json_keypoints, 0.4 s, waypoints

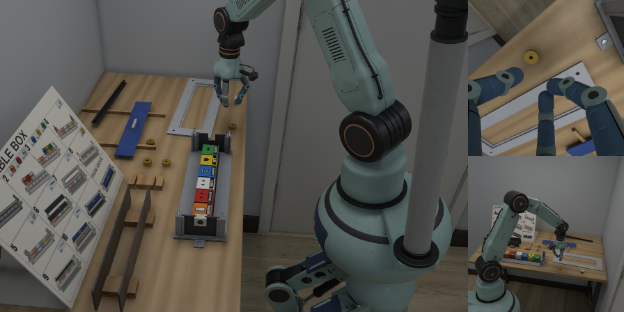R 304 -340 908, 0 1 -100, 92 38 0, 21, tips 0 -36 147, 8 5 146, -8 5 147. Base. Camera 281 896 1620, -1 -80 -59, -100 -3 6
{"arm": {"points": [304.3, -341.8, 1027.7, 285.1, -348.2, 907.6, 322.8, -332.7, 907.7], "thumb": [0.0, -36.1, 146.9], "index": [8.1, 4.8, 146.4], "middle": [-8.3, 4.9, 146.7]}, "base": [0.0, 0.0, 0.000]}

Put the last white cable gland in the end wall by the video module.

{"arm": {"points": [291.5, -496.4, 1002.3, 270.8, -496.4, 882.3, 312.1, -495.9, 882.3], "index": [8.0, 4.4, 146.1], "middle": [-8.2, 4.8, 146.8]}, "base": [0.0, 0.1, 0.000]}
